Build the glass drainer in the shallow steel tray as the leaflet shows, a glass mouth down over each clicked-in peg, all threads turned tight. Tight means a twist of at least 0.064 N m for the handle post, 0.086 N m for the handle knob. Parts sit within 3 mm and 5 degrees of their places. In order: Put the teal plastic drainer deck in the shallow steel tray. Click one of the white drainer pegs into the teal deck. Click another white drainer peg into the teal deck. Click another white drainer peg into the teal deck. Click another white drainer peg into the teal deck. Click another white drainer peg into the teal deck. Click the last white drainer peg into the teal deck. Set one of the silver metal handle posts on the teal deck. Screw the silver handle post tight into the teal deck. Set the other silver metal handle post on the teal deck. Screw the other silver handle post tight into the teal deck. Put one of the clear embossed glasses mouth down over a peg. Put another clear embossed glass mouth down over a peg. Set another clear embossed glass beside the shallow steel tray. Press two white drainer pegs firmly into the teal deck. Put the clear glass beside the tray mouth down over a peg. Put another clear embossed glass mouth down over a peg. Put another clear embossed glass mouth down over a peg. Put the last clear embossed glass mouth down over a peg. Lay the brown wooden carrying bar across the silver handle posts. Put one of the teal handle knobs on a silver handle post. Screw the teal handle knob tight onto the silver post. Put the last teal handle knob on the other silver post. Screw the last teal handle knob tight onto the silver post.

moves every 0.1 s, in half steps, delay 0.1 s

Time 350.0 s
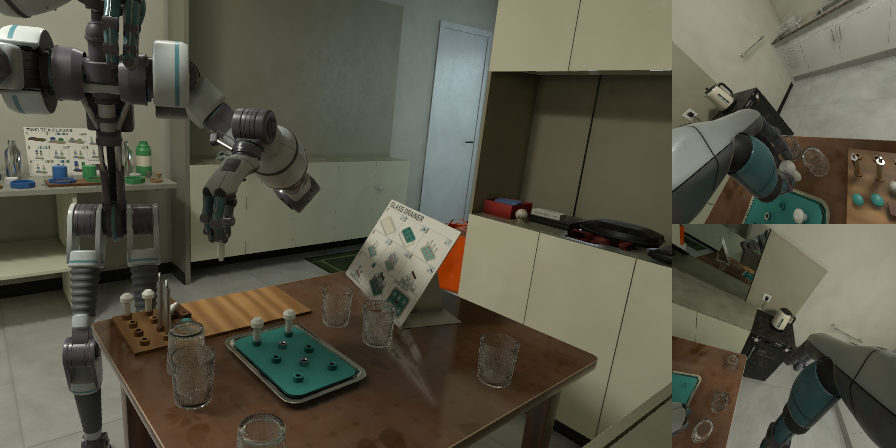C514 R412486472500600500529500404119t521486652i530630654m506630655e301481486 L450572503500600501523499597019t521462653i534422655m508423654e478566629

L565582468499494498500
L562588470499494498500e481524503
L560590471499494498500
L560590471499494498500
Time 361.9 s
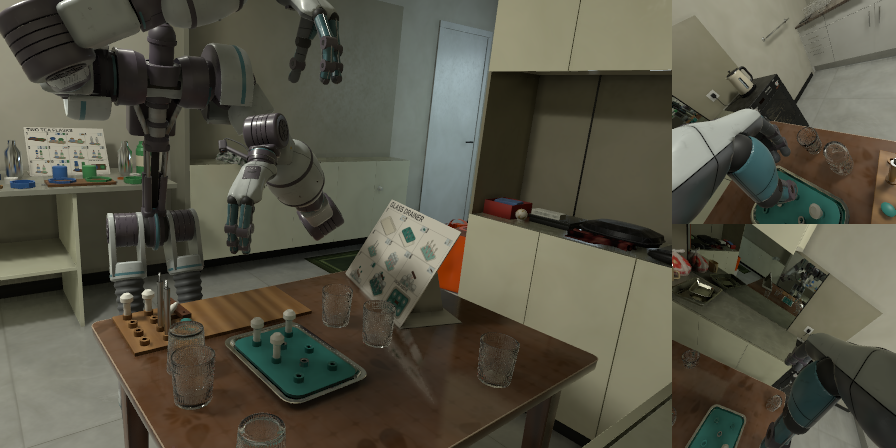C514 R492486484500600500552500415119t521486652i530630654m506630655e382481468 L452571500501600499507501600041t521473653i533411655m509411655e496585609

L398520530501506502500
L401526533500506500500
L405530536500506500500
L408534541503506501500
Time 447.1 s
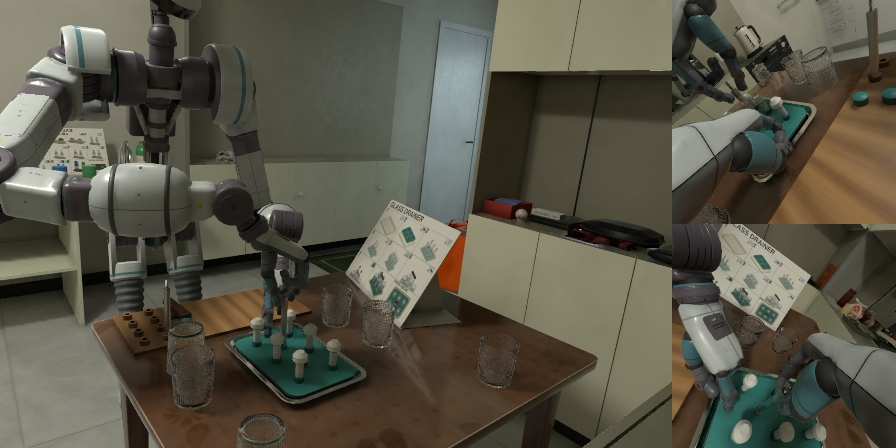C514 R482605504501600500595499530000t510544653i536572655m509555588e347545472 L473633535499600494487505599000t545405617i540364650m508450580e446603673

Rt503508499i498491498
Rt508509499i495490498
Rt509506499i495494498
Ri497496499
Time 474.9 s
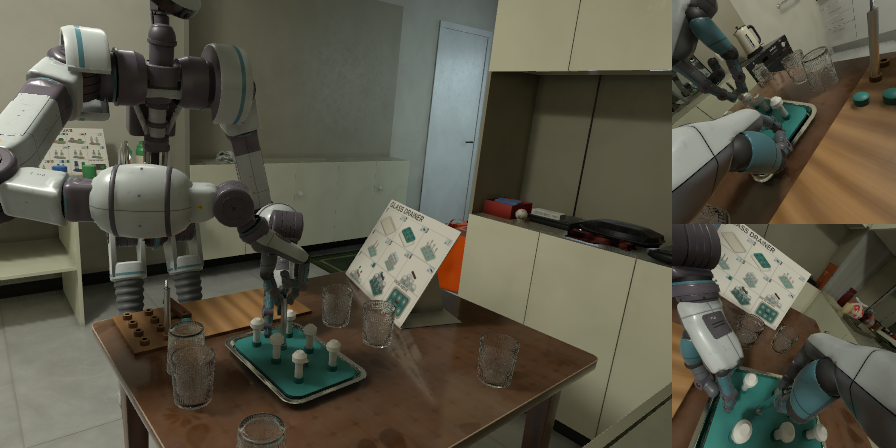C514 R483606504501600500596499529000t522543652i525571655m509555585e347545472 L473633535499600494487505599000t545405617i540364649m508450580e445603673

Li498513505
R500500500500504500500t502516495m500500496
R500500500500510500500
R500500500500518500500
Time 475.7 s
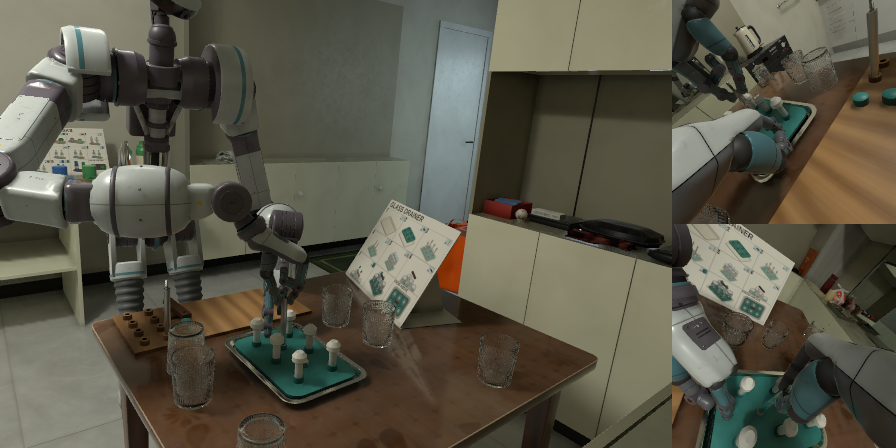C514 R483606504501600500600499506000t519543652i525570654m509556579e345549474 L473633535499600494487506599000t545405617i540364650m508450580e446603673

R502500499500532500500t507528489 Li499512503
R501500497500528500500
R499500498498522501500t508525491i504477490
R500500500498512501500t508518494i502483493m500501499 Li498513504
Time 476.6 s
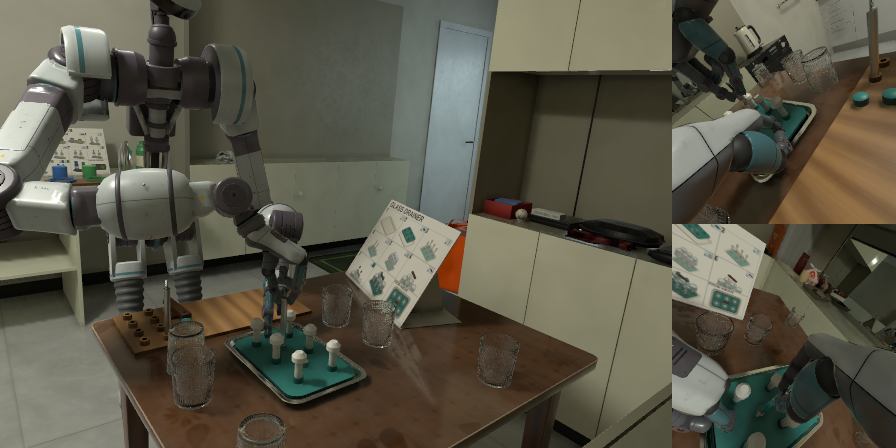C514 R483606504502600499599498484000t522544652i525569654m509557578e345554477 L473633535499600494487506599000t545405617i540364649m508450580e446603673

R502500499501510502500t505527489i504473487
R502500499500516500500t506528489i503474488
R501500497500520500500t507525490i502478490 Li499513504
R501500497500524500500t508527489i503477489
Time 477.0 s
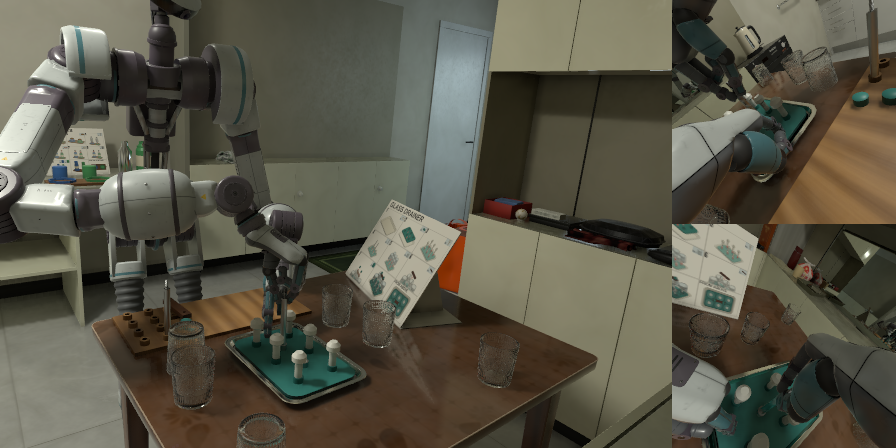C514 R483606505501600500597499474000t520545652i526566653m509556579e346557479 L473633535499600494488506599000t545405617i540363650m508450580e446603673

R501500497500524500500t509528488i503476488e510512509
R501500497498522501500i503476488
R502500495498518501500t506527489i504475487
hold
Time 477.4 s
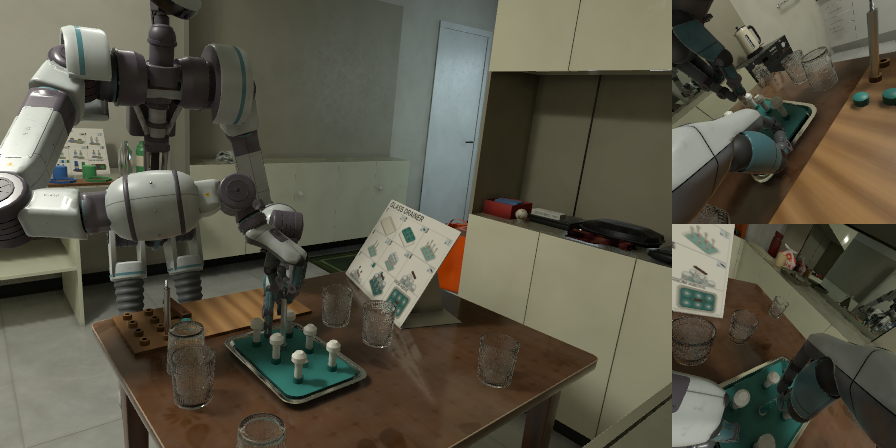C514 R483606505501600500591499459000t520548651i527560651m509556579e348560481 L473633535499600494487506599000t545405617i540363650m508450580e445603673

R502500493498504501500 Li499514504
Ri503482491
Rt502496502i498511504m500499514 Li499515504
R501502497500500500500i498507504 L499522504
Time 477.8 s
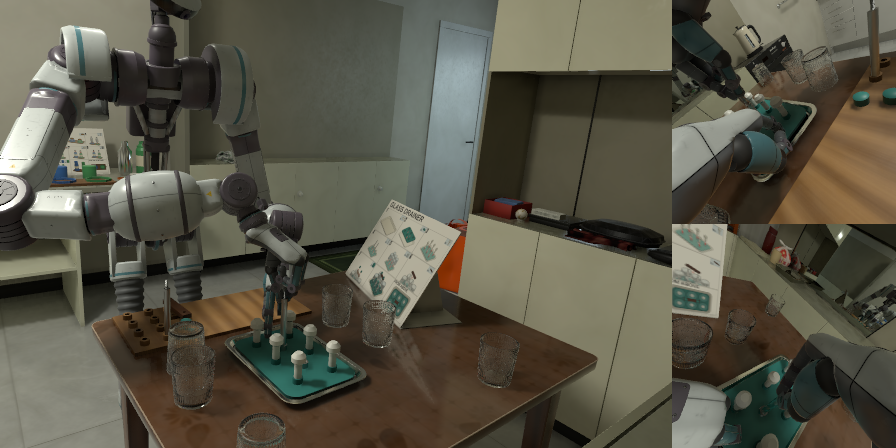C514 R483606505501600499591498458000t520548651i527558651m509555582e348560481 L473633535499600494487505599000t545405617i540363649m508450580e445603673

Li499515504
Ri499504503 Li499516505
Rt502512497i501494497m500500499
Rt503524492i504482491m500499496
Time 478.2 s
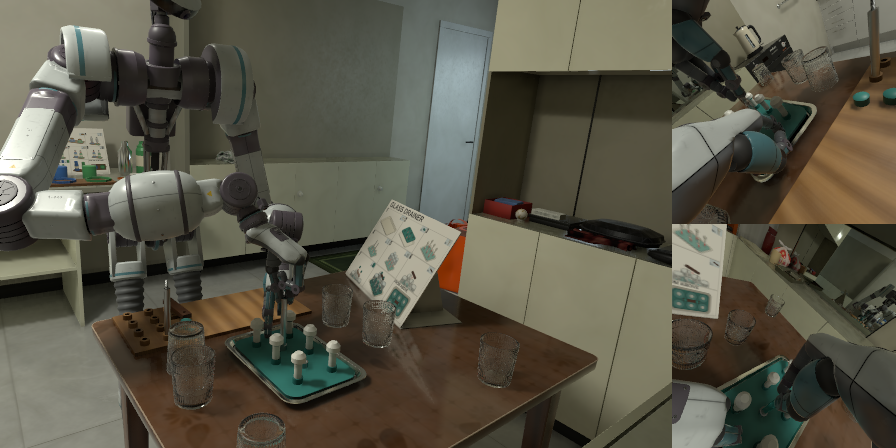C514 R483605505502600499590498457000t521546653i525564655m509555592e348560481 L473633535499600494487506599000t545405617i540363649m508450580e445603673

R501502497500500500500t504532487i505473485 Li498516505
Ri503475487m500500496
R502500499t502527488i501477488m500500496
Rm500500496 Li499517505
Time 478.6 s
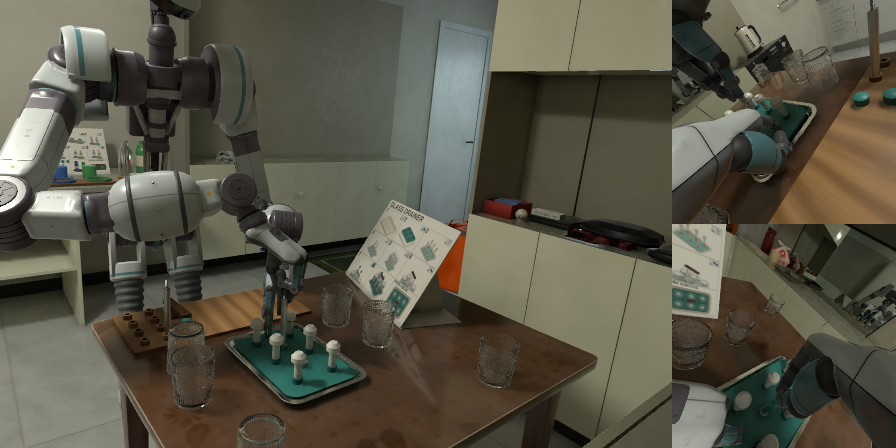C514 R483605506502600499590498457000t521550652i526562653m509554587e348561481 L473633535499600494487506599000t545405617i540363649m508450580e445603673

Rt504526488i505477488m500500496
Rt504525487i506478488m500500496
Rt504524487i506479488m500500497
Rt503517491i505487493m500499500 Li498518505
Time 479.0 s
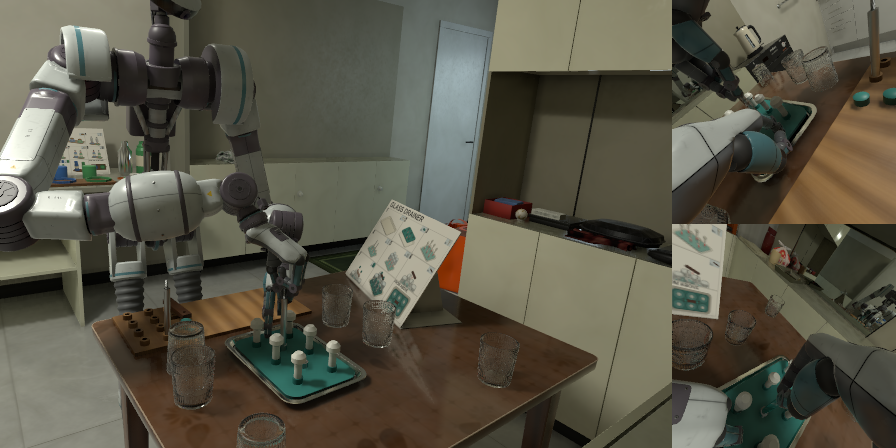C514 R483606506502600499590498457000t520549651i526562653m509554582e348561481 L473633535499600494487506599000t545405617i540363649m508450580e445603673

Rt501499498i502505500m500500506
Rt499484501i498521503m500500508
Rt497480502i493524504m500501508 Li498518506
Rt498483503i495517503m500501506
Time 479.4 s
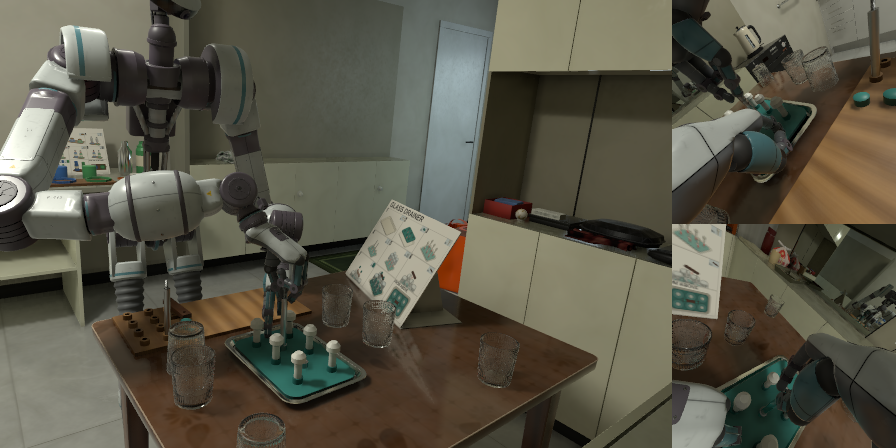C514 R483605505502600499590498457008t520538651i526580655m509554590e348560481 L473633535499600494487506599000t545405617i540364649m508450580e445603673

Rt500494501i498505500
R502502499t501500501i499499500 L500524506
Rt501503500i499498499 Li499517505
R501502496501488502500i500498500
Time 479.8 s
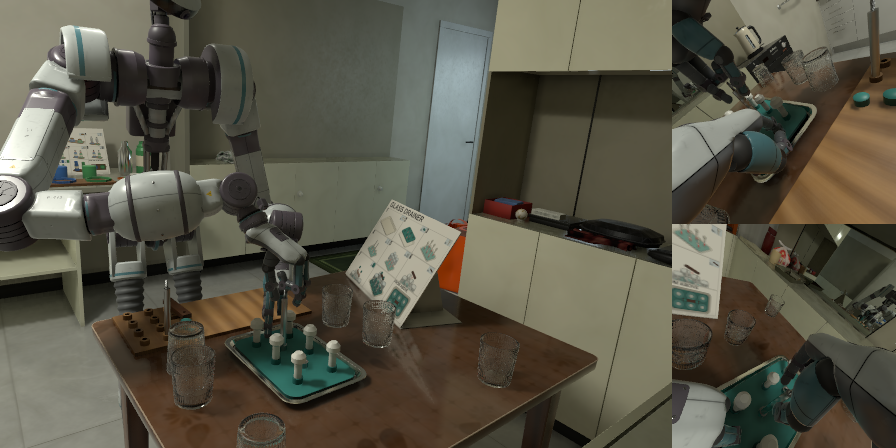C514 R483605505502600499590498457017t520532653i524584656m509555593e348560481 L473633535499600494487506599000t545405617i540364650m508450580e445603673

R499502492501474502500t501502500 L499522504i499516504
R499500492500456500500i500499500 L499522504
R500500494500442500500t500501501i499499500 L499522504515502499500
R501500496502436499500 Li499517504
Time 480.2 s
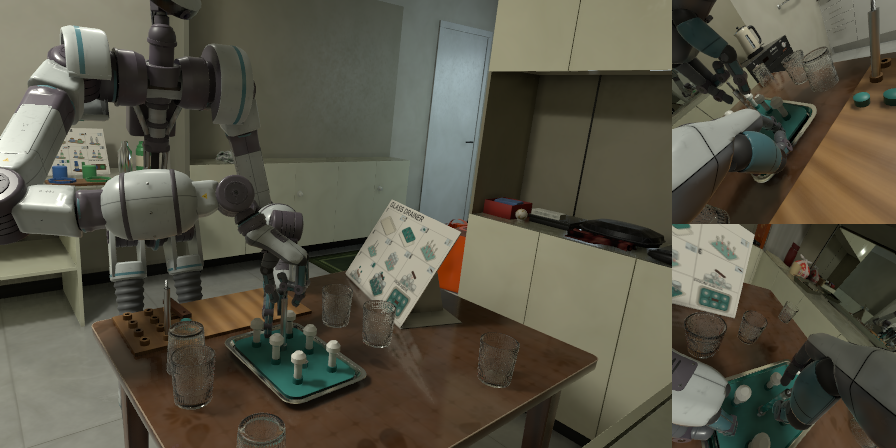C514 R483606505501600498599499486014t521534653i523582655m509555593e346554477 L473633535500600494487506599000t545405617i540364650m508450580e445603673

R501500496502436499500t500501500i500499499e499442466
R501500496502444499500 Li499516505
R502498495502458499500i500499500
R501500497504476501500
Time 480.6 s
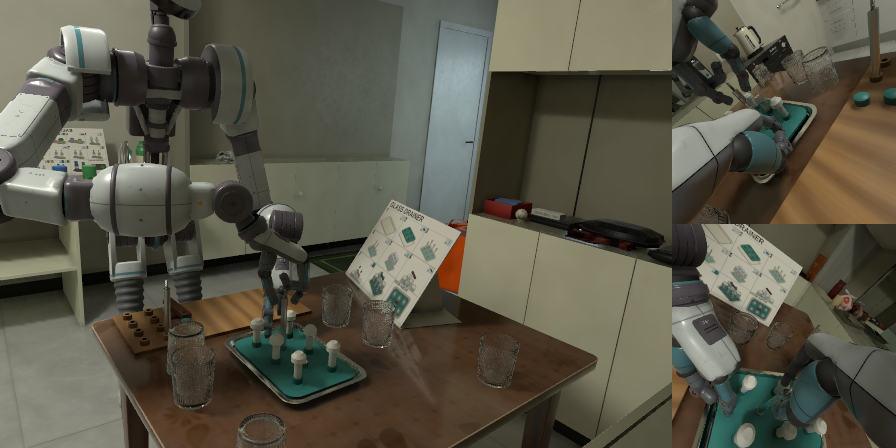C514 R482606504501600499597499526013t521535653i523581655m509555593e347544471 L473633535500600494487506599000t545405617i540364650m508450580e445603673

Rt500501500
R502500499502498499500
hold
hold
R501502497
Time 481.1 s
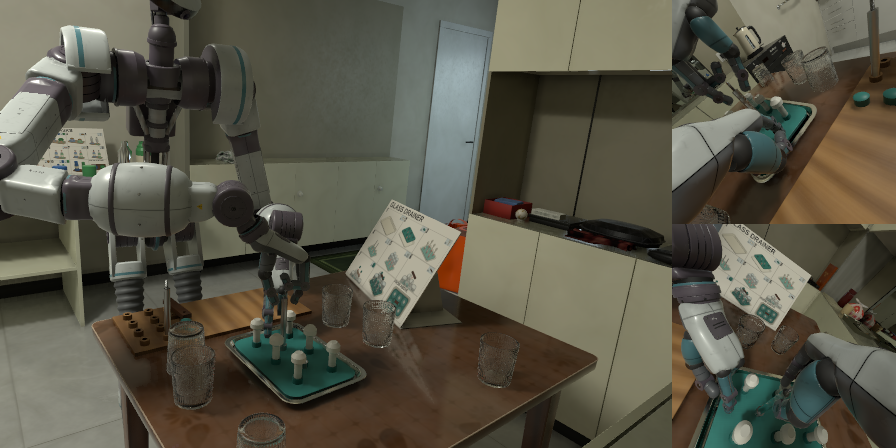C514 R482605504502600500595498530011t521536653i523581655m509555593e347544471 L473633535500600494487506599000t545405617i540364650m508450580e446603673

R501502496t500499501i500498500
R501502496t500503501i501494500
Rt500504500i501494500
R501502497t500506500i501494500
Rt500506500i501493500
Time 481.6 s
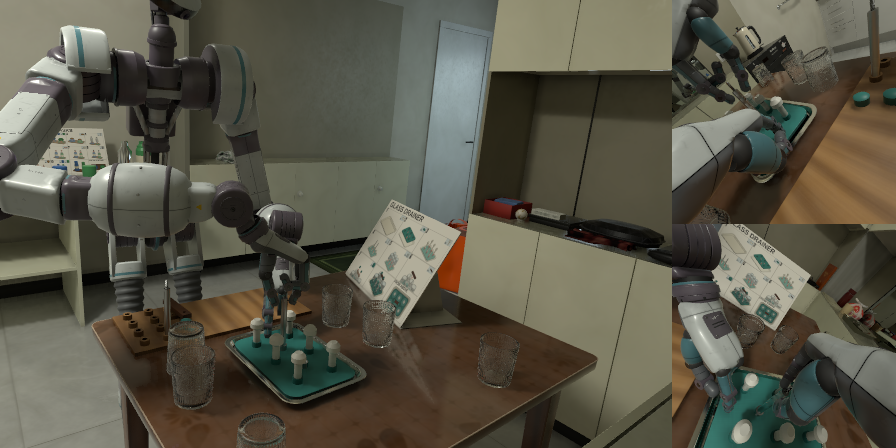C514 R482605503502600500595498530006t521538653i524575655m509555593e347544471 L473633535500600494487506599000t545405617i540364650m508450580e446603673

Rt500505500i500494500
Rt500505500i500498500
Rt501509497i502489496m500500499 Li499516504
Rt502520493i504478491m500499496
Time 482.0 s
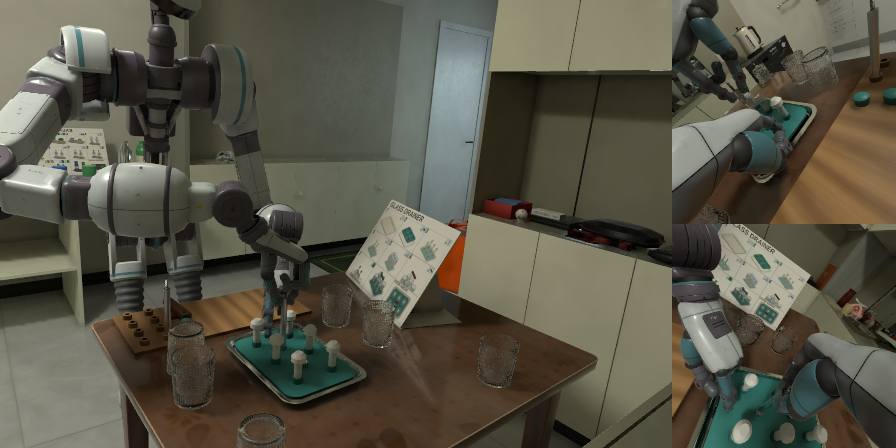C514 R482605503502600500595498530000t521543654i524572656m509555593e347544471 L473633535500600494487506599000t545405617i540364650m508450580e446603673

Rt504530487i506468485
Rt504530487i506468485m500500496
Rt504530487m500500496
Rm500500496
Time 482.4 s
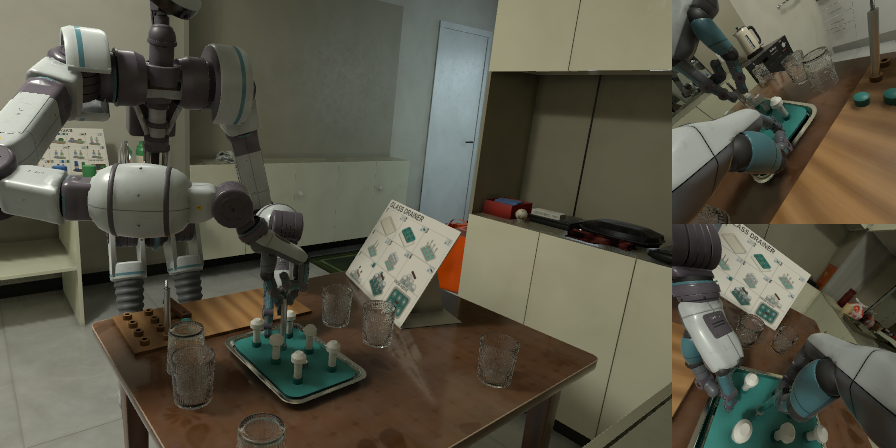C514 R482606503502600500595498530000t521544653i524570655m509554588e347544471 L473633535500600494487506599000t545405617i540364649m508450580e446603673

Rt504530488m500500496
Rm500500496 Li498516505
hold
R501500497501506502500t504525490i505473488m500500496
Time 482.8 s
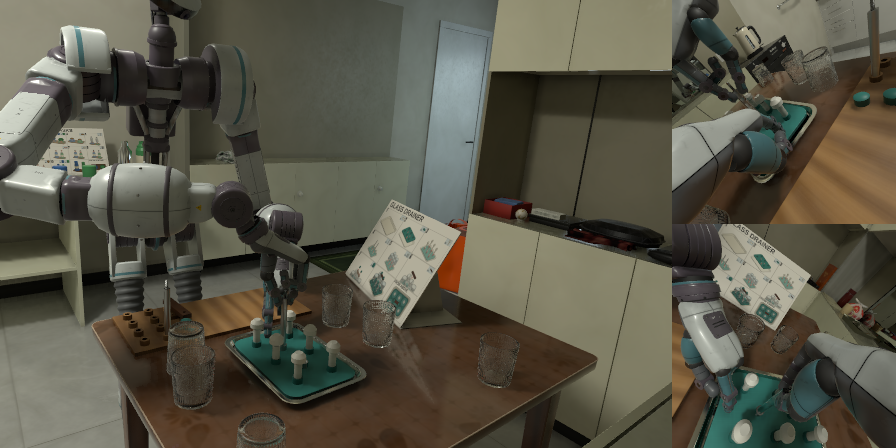C514 R482606503502600500595498530000t521544653i524570655m509554583e347544471 L473633535500600494488506599000t545405617i540364650m508450580e446603673

R502500499501512502500t503519494i504479492m500500496
R502500499500518500500t503515495i503483494
R502500499498524501500t502515495m500501498
R500500500498528501500m500502499
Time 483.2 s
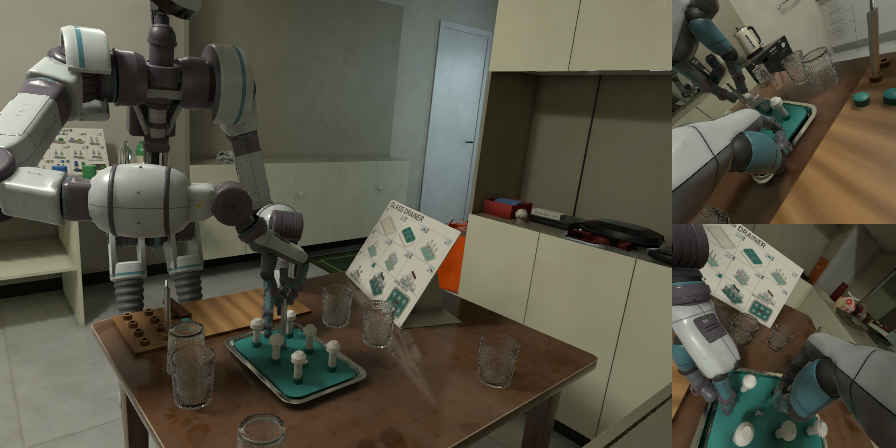C514 R482606503501600500598499517000t521543653i525570655m509554579e346546472 L473633535500600494488506599000t545405617i540364650m508450580e446603673

R500500500500530500500t503516495i502482494 Li499515504
R502500499500530500500t504517495
R502500499500530500500t505518494i502481493e501516510
R500500500498524501500t506519494i502482493
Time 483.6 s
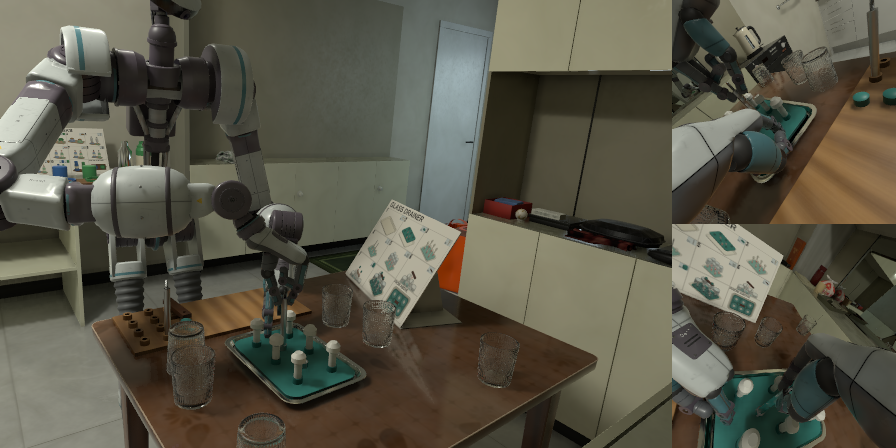C514 R483606504501600500600499495000t519543653i525569655m509556578e345550474 L473633535500600494488506599000t545405617i540364649m508450580e446603673

R499500498498518501500t506516495i502485494
R501500496500510500500t505519494i503482493
Rt505522492i504478491 Li499516505
Rt505525491i504476490
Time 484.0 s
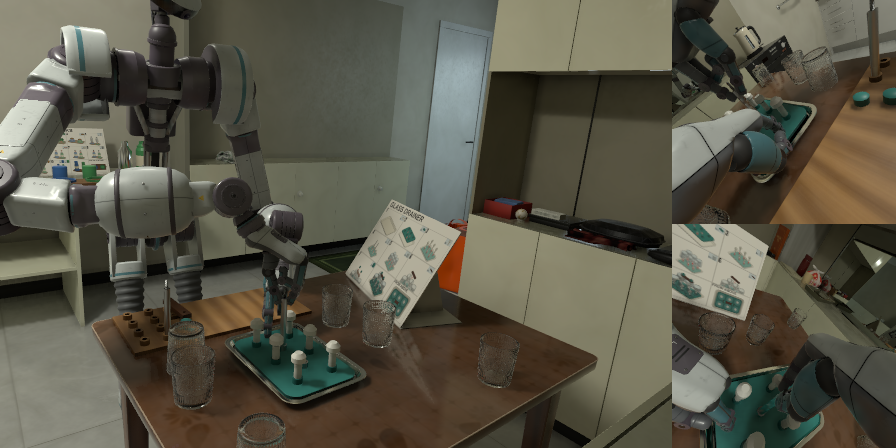C514 R483606504502600500599498487000t520544653i524569655m509556578e345552475 L473633535500600494488506599000t545405617i540364649m508450580e446603673

R499500496498500501500t506528489i505473488
R501500497t506530487i502473486
Rt504527489i498482490
R501502497500500500500i502482490
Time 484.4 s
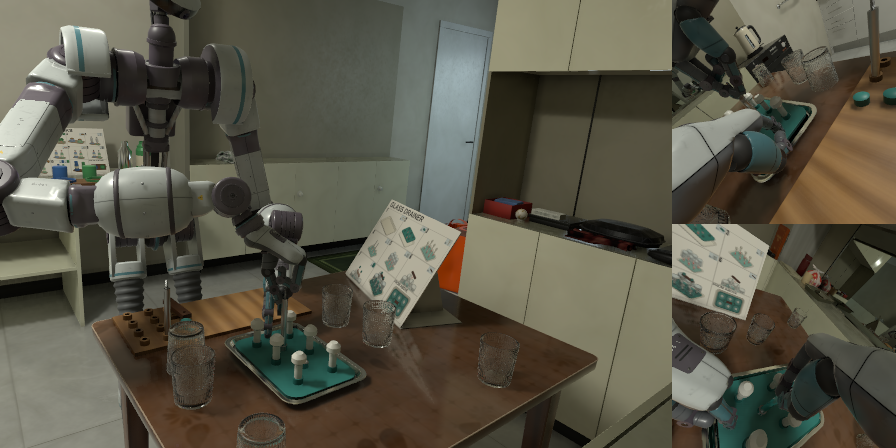C514 R482606505501600500599499487000t517548651i527556650m509556578e345552476 L473633535500600494487506599000t545405617i540363649m508450580e445603673

hold
R502502495t508527489 Li499517505
Ri503482491
hold
R501502497500500500500 Li499518505
Rt509527489i504482490
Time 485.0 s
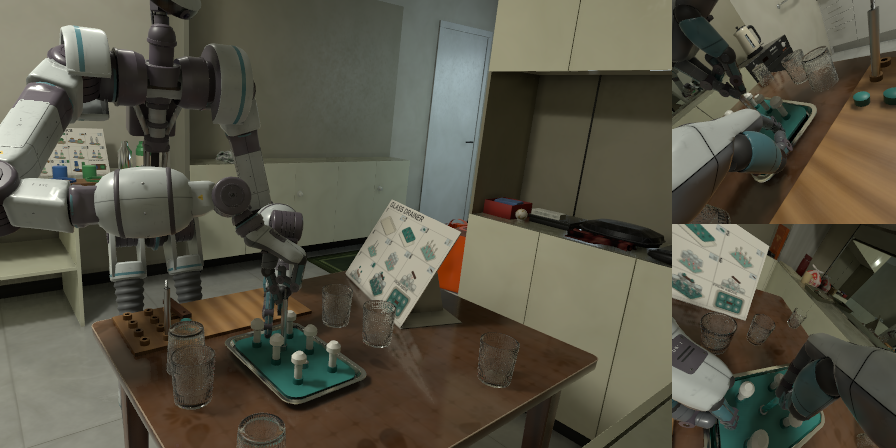C514 R482606505502600500599498486000t515548651i527556651m509556578e345552476 L473633535500600494487506599000t545405617i540363649m508450580e446603673

hold
Rt509526488i505483490 L498522507
R502502499500500500500t508525488
Ri505485491
Rt508524489 Li499518505
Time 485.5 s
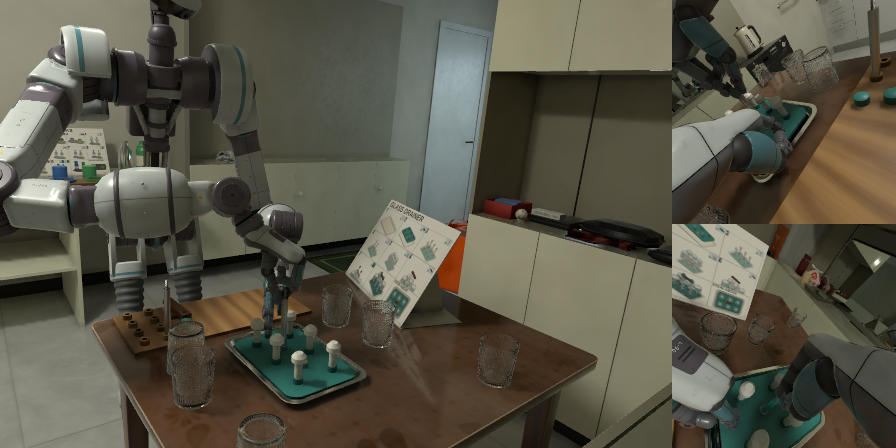C514 R482606505502600500599498486000t514549651i527556650m509556578e345553476 L473633535500600494487506599000t545405617i540363649m508450580e445603673

Rt508523489i506486492
hold
Rt507518491i504489493m500499501
Rt505504497i503506501m500499506 Li499519505
Rt504487502i501525506m499498512
Rt503481503i500531507m499500510
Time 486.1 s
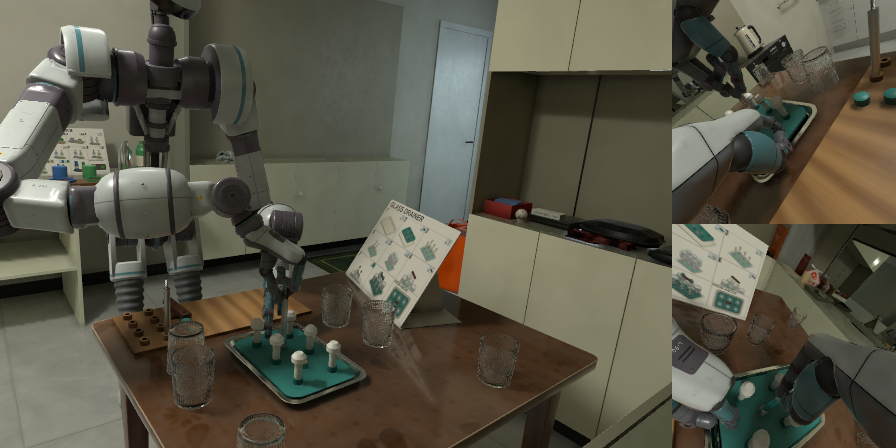C514 R482606505502600500599498486000t515548649i527557650m509555582e345553476 L473633535500600494487506599000t545405617i540363649m508450580e445603673

Ri499526505m500501508
Rt501492501i499510501m500500504
Rt502499501i499501500
Rt502502501i499497500
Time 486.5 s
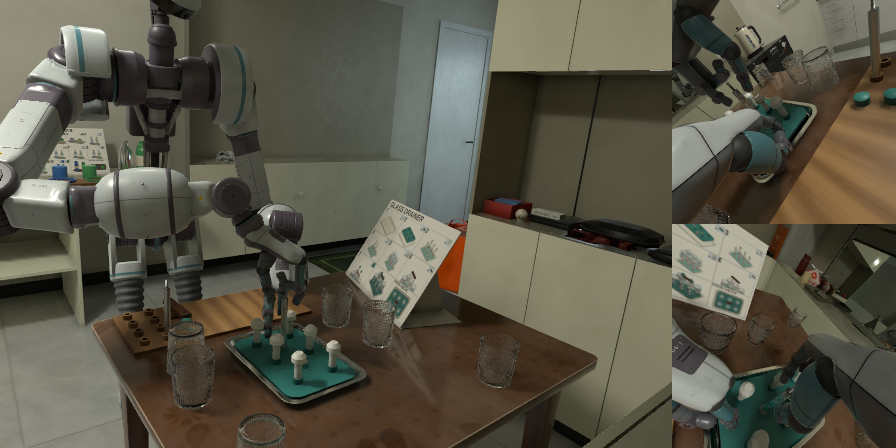C514 R482606505502600500599498486020t518530652i527586656m508555592e345553476 L473633535500600494487506599000t545405617i540364649m508450580e445603673

Rt501502501i498497500
Rt501503500i498497499
Rt501502500
Rt501502500
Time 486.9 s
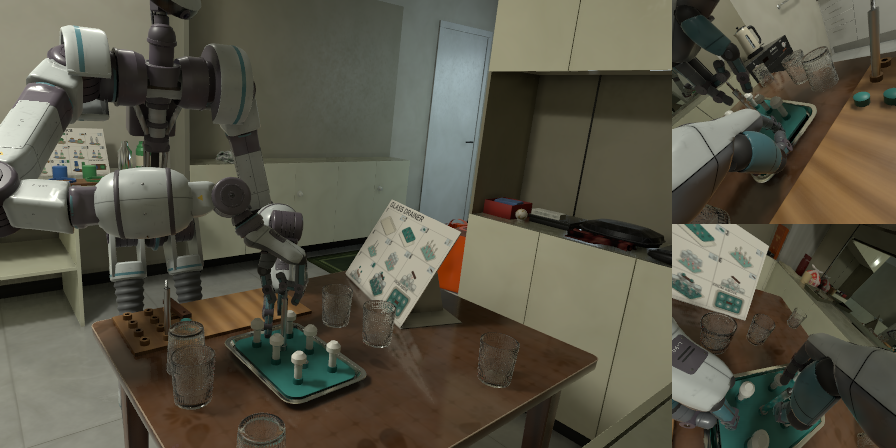C514 R482606505502600500599498486014t520534653i524582655m508554593e345553476 L473633535500600494487506599000t545405617i540364649m508450580e445603673

Rt501501500i499499500 Li499519505
Rt501501500
R502500495500492500500
R505500490498480501500
R506500487499466503500i499500500
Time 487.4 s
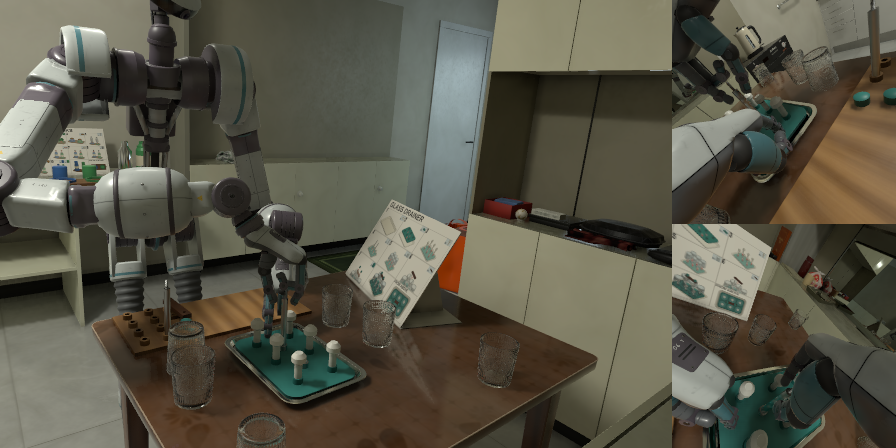C514 R482606504502600499600498493013t521534653i524582655m508554593e345551475 L473633535500600494487506599000t545405617i540364649m508450580e445603673

R504502492501452502500
R502500495502452499500
R501500497502460499500t501501501
R499500498502474499500
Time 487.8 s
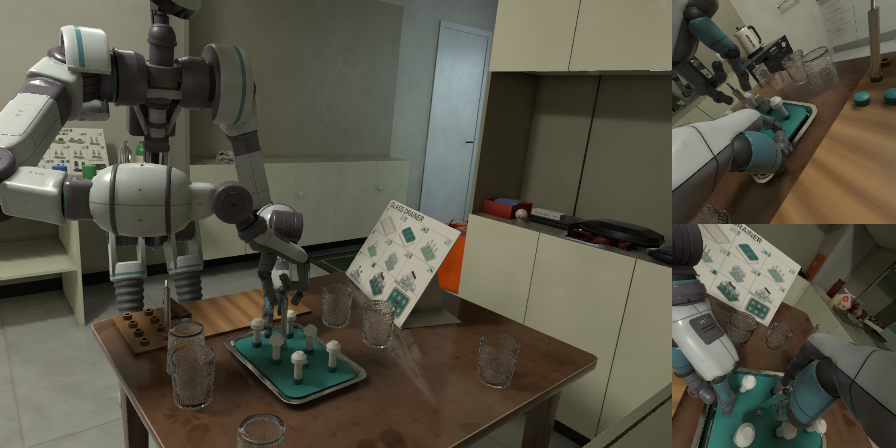C514 R482606503501600499597499525013t521535653i523582655m508554593e347544471 L473633535500600494487506599000t545405617i540364649m508450580e445603673

hold
Li499519506
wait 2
Rt500505500i501496500
Rt500506500i501494500
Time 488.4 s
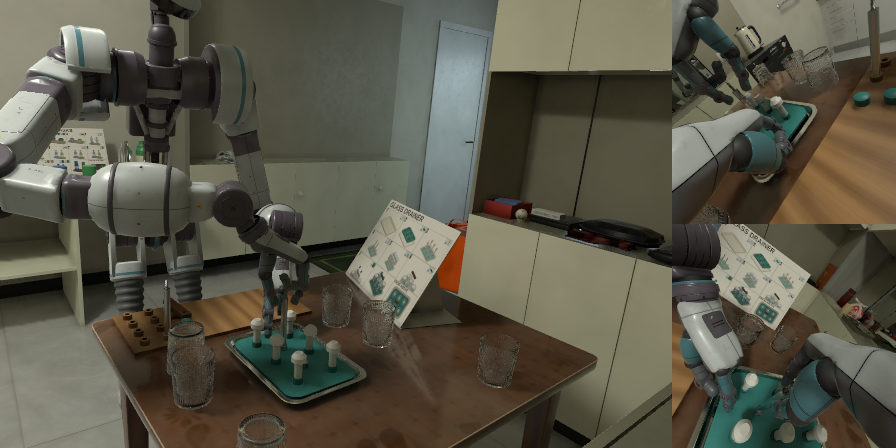C514 R482605503502600500595498530012t521536654i523582655m508554593e347543471 L473633535500600494487506599000t545405617i540364650m508450580e445603673

Rt500506500i501494500
Rt500506500i500494500 Li499518505
Rt500506500i501494500
Rt500506500i501494500
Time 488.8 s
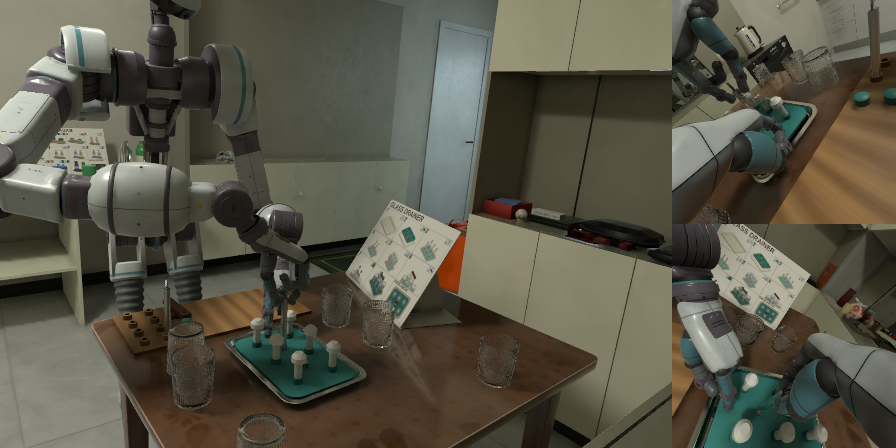C514 R482606503502600500596498530001t521543654i524574656m508554593e347543471 L473633535500600494487506599000t545405617i540364650m508450580e445603673

Rt500506498i501494498 Li500518504
Rt502518493i503483493m500500497
Rt503528488i505472487m500499496
Rt504532486i506469486
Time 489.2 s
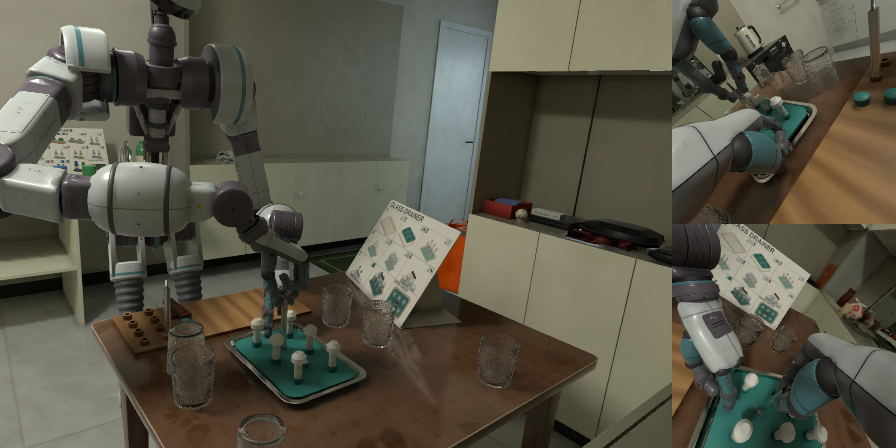C514 R482606503502600500596499530000t522545653i525572655m508554591e347543471 L473633535500600494487506599000t545405617i540364649m508450580e445603673

Rm500500496 Li499519505
Rm500500496
Rm500500496
Rm500500496
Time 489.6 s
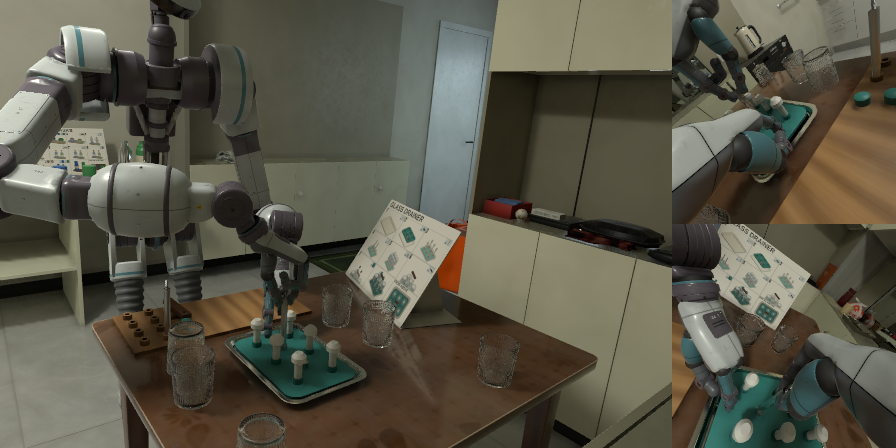C514 R482606503502600500596498530000t521545653i524571655m508554586e347543471 L473633535500600494487506599000t545405617i540364649m508450580e445603673

hold
R502500499500502500500m500500496
R502500499500508500500
R502500499500518500500m500501497e496502501
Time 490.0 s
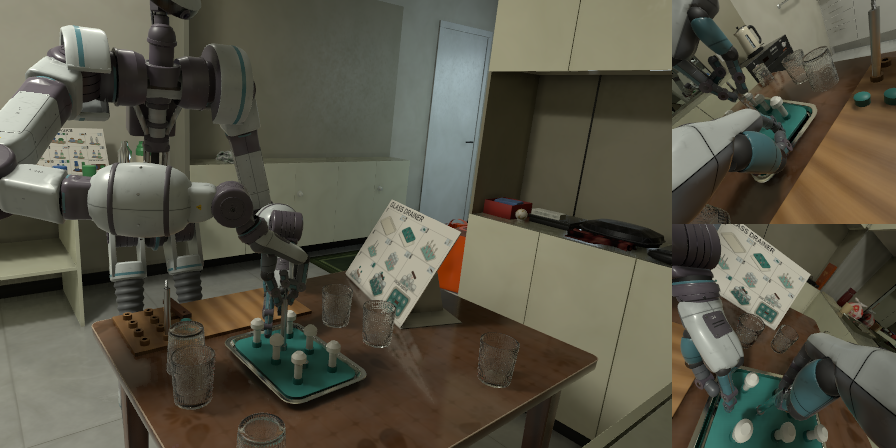C514 R482606503502600500596498528000t521545653i524571655m508554582e346544471 L473633535500600494487506599000t545405617i540364649m508450580e445603673

R502500499500526500500
R502500499500530500500 Li498519506
R502500499500532500500t505528489i505473489m500501499
R502500499500532500500t507531487i506471487
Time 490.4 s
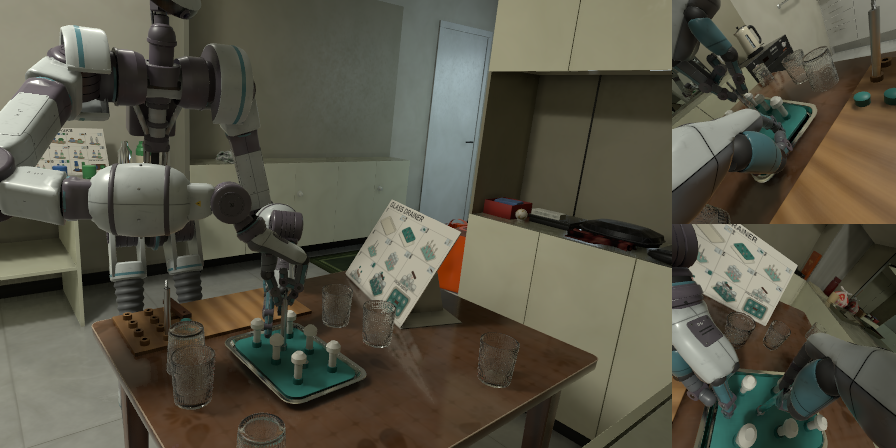C514 R482606504502600500600498509000t519546653i524571655m508555580e345547473 L473633535500600494487506599000t545405617i540364649m508450580e445603673

R502500499498532501500t507525490i504477490m500501499
R504500499498528501500
R503500497500522500500t506521492i504480492
R501498497500514500500t506519494i503484494
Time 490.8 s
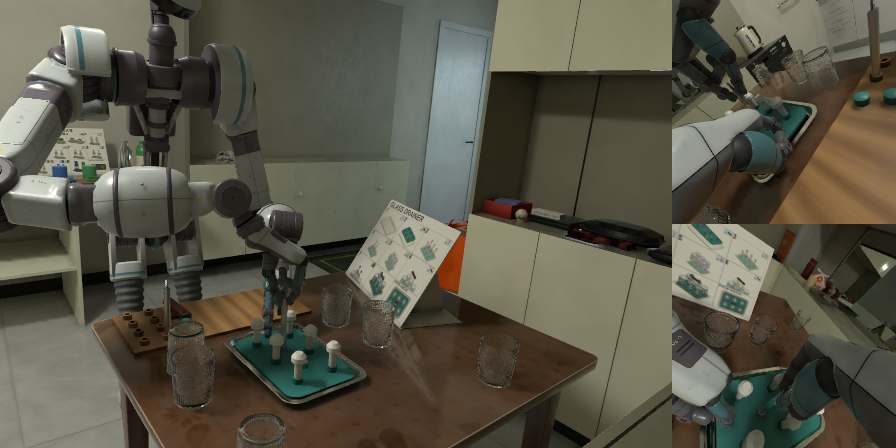C514 R483606504501600500599499488000t520546653i524570654m508556578e345552476 L473633535500600494487506599000t545405617i540364650m508450580e445603673

Rt506522492i503481493 Li499520505
Rt507525491i503478491
R501500497t507528489i504475489
Rt508531487i505472487 L498524507
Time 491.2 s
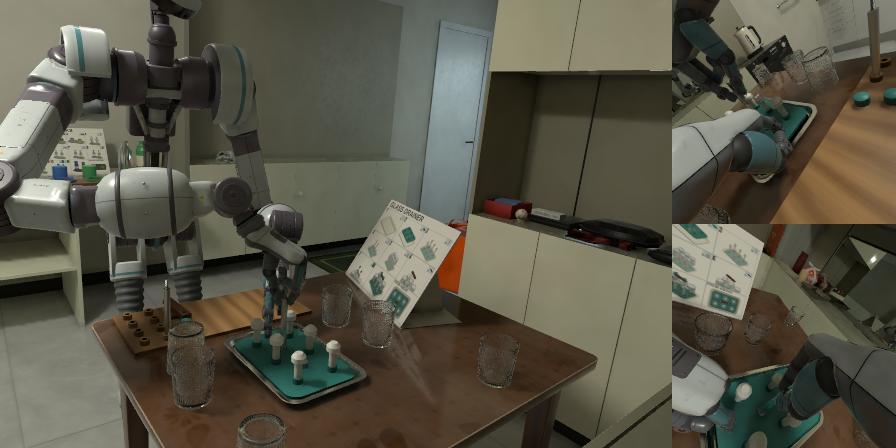C514 R483606504502600500599498483000t520546653i526569655m508556578e345552476 L473633535500600494487506599000t545405617i540364650m508450580e445603673

R501500497498502501500
R501500497498508501500i505473487e504500499
R501500497501516502500
R501500497501524502500
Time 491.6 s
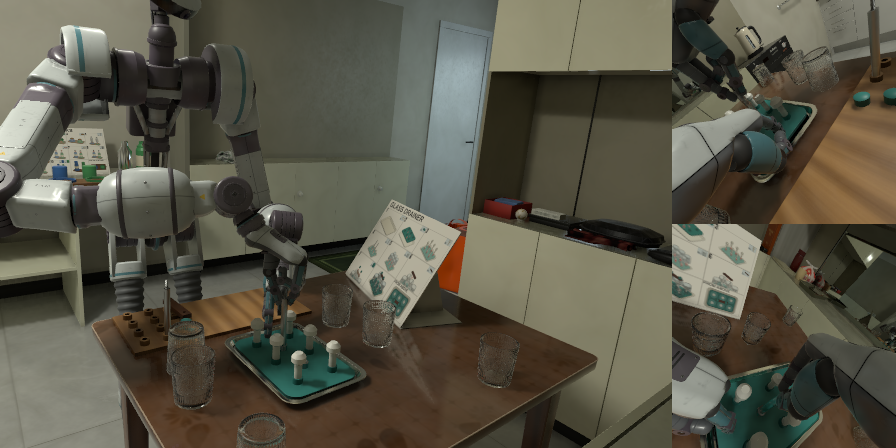C514 R483606504501600500597499477000t519546653i525569654m508556578e346553476 L473633535500600494487506599000t545405617i540364650m508450580e445603673

R501500497500528500500
R501500497500528500500
R499500498498524501500
R501500497498514501500t511531487i505474488
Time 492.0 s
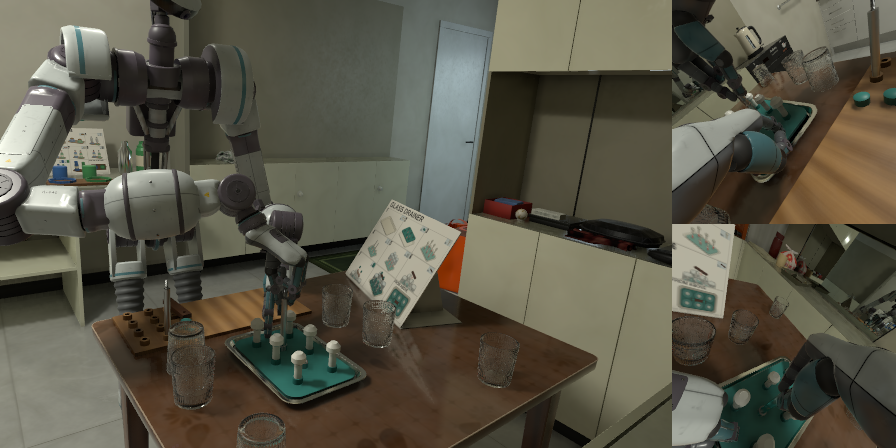C514 R483606504501600500591499459000t518546653i525568654m508556578e348558479 L473633535500600494487506599000t545405617i540364650m508450580e445603673

R501500497498508501500
R499500496500506500500 Li498519504
R499500498500504500500
R501500497499504503500t507529487i504474487
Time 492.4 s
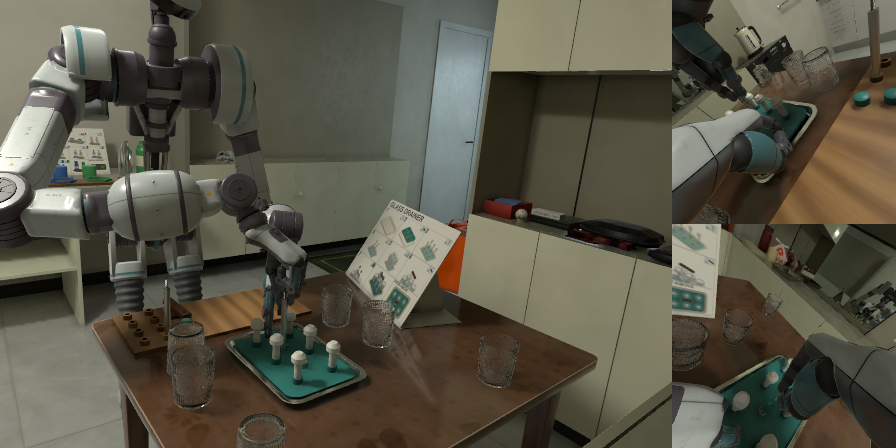C514 R483606505502600500589498455000t518547652i525568654m508556578e348559480 L473633535500600494487506599000t545405617i540364649m508450580e445603673

R501500496499504503500 Li498520505
Li499521505
R501498496
Li498521506
Li498522506
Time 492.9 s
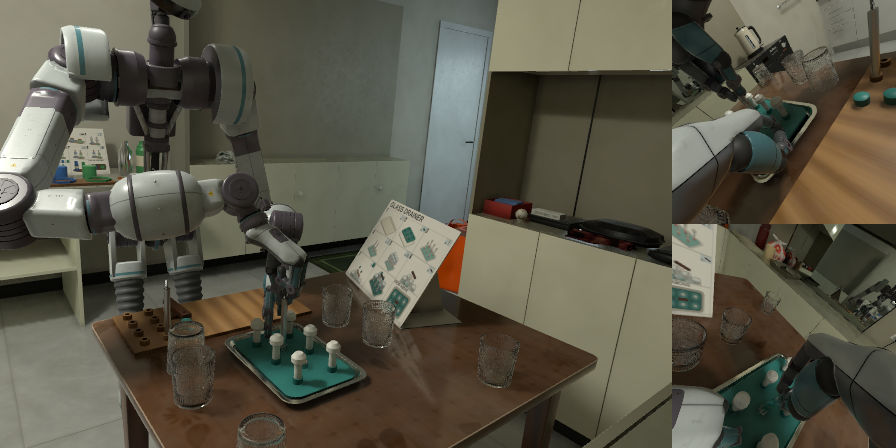C514 R483606505501600499588499453000t517548652i527564653m508556578e349560481 L473633535500600494487506599000t545405617i540364649m508450580e445603673

R501502497500500500500
Li498521506
R501500497
Rt509526490i501488494 Li499521506
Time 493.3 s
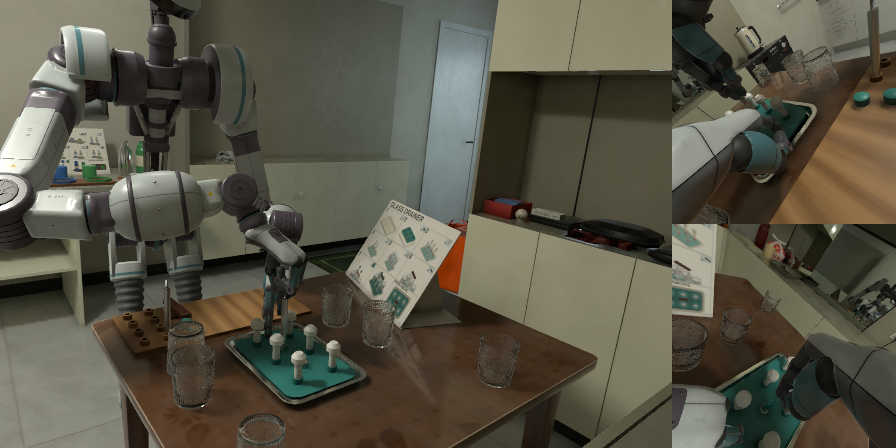C514 R482606505501600499588499453000t515550651i528555649m508556578e349560481 L473633535500600494487506599000t545405617i539364650m508450580e445603673

hold
Rt510524491i501489494
Rt509514495i500497498m500499504
Rt507496500i499514504m500500507
Rt506485502i498526506m500499512
Rt505485502i498527507m500500508
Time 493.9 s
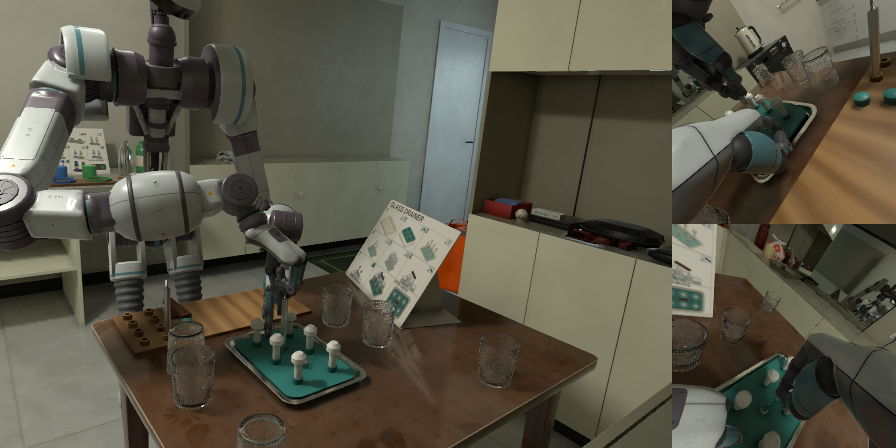C514 R482606505501600499588498453000t516548651i528557649m508555584e349560481 L473633535500600494487506599000t545405617i540364650m508450580e445603673

Rt502489502i497524505m500500507
Ri497507501m500500504
Rt501499500i498500499 Li499520505
Ri499497499 L500522506
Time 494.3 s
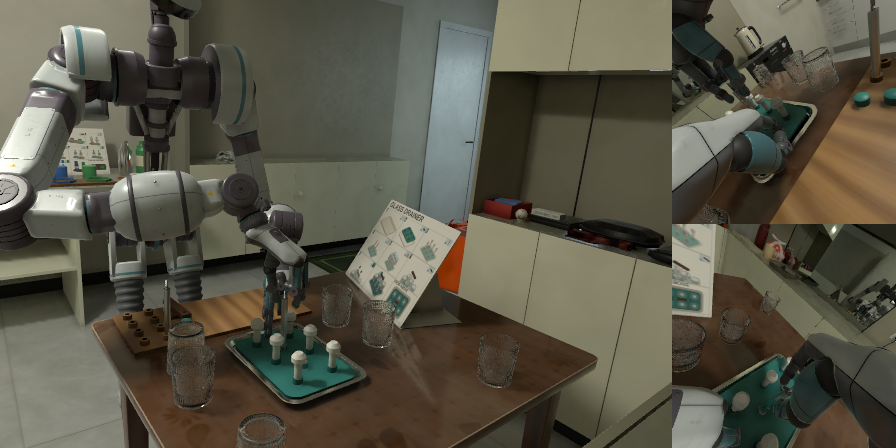C514 R483606504501600499588499453015t520534653i524584656m508555593e349560481 L473633535500600494487506599000t545405617i540364650m508450580e445603673

Rt501501500
R501500497500496500500
R501500496500484500500i499499500
R501498496500468500500
